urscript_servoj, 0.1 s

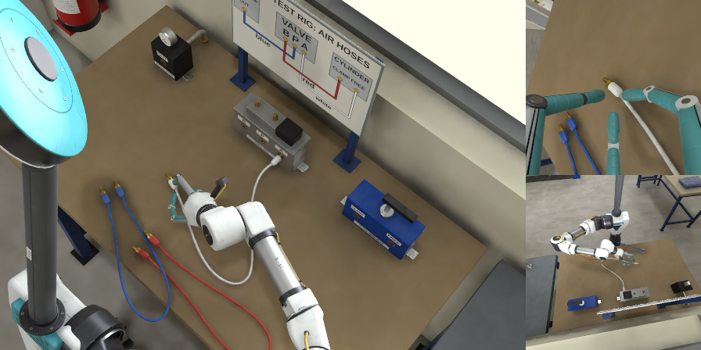R joints 124 53 -97 122 -72 41 -9, 518 61 49, 20 73 -66, -17 -63 -75, 26, tips 0 -19 199, 17 10 199, -17 10 199. Torso joints 137. Base. Camera 82 -546 1556, 36 28 -89, 66 -75 3
servoj([2.1684, 0.9246, -1.6960, 2.1379, -1.2637, 0.7205, -0.1501])
rq_move(217)
set_thumb([0.000, -0.019, 0.199])
set_index([0.017, 0.010, 0.199])
set_middle([-0.017, 0.010, 0.199])
set_torso([0.137])
set_base([0.000, 0.000, 0.0000])

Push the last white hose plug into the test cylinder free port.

servoj([2.1467, 0.8688, -1.7180, 2.1164, -1.3233, 0.6821, -0.1085])
rq_move(228)
set_thumb([0.000, -0.017, 0.199])
set_index([0.015, 0.009, 0.199])
set_middle([-0.015, 0.009, 0.199])
